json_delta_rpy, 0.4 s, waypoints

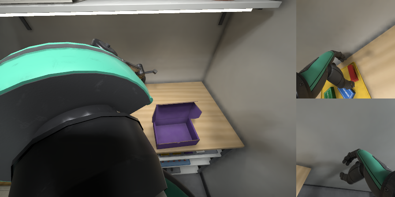R 443 -6 475, 19 -10 -98, 74 -64 21, 31, tips 15 24 124, 24 70 126, 6 70 125, -10 40 66, -21 39 59. L 372 728 71, 0 0 -100, -45 -89 0, 79, tips 15 0 124, 24 -94 125, 6 -94 125, -10 -40 66, -21 -39 60. Base. Head 60 45. Camera 44 70 648, 35 61 -71, 86 -50 -1

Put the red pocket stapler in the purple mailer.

{"right": {"position": {"x": 0.3, "y": 0.5, "z": -0.1}, "thumb": {"thumb_x": 0.1, "thumb_y": -0.2, "thumb_z": 0.0}, "index": {"index_x": 0.0, "index_y": -0.8, "index_z": -0.5}, "middle": {"middle_x": -0.3, "middle_y": -0.5, "middle_z": 0.0}, "ring": {"ring_x": 0.0, "ring_y": 0.0, "ring_z": 0.1}, "little": {"little_x": 0.2, "little_y": 0.0, "little_z": 0.0}}, "left": {"position": {"x": -3.8, "y": 6.1, "z": -37.8}, "rotation": {"roll": 0.0, "pitch": 0.0, "yaw": -4.5}, "grip": 0.72, "thumb": {"thumb_x": 0.0, "thumb_y": -3.5, "thumb_z": 0.0}, "index": {"index_x": 0.0, "index_y": 4.1, "index_z": 0.0}, "middle": {"middle_x": 0.0, "middle_y": 5.0, "middle_z": 0.0}, "ring": {"ring_x": -1.0, "ring_y": 0.0, "ring_z": 0.0}, "little": {"little_x": 0.0, "little_y": -1.0, "little_z": 0.0}}, "base": {"forward": 0.1, "left": 0.0, "turn_left": 0.0}}
